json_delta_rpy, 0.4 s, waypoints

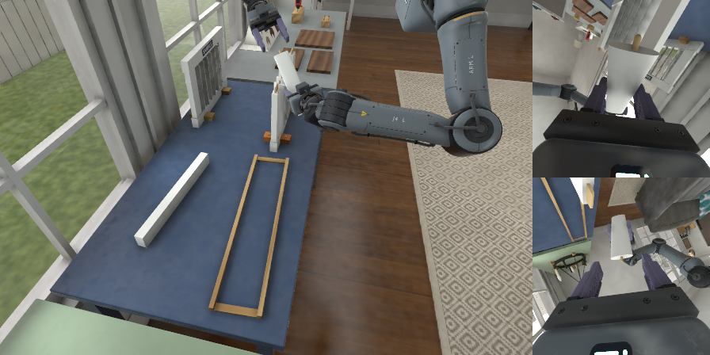R 459 111 402, -53 70 -48, -85 -45 28, 70. L 371 208 293, 40 -89 -21, 85 45 -29, 47. Base. Camera 286 1113 767, 14 -71 -68, -98 -20 0

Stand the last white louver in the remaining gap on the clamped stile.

{"right": {"position": {"x": -35.1, "y": 48.1, "z": -31.0}, "rotation": {"roll": -0.4, "pitch": 0.0, "yaw": 0.2}}, "left": {"position": {"x": -0.3, "y": 0.5, "z": 0.0}, "grip": 0.40}, "base": {"forward": 0.1, "left": 0.0, "turn_left": 0.0}}
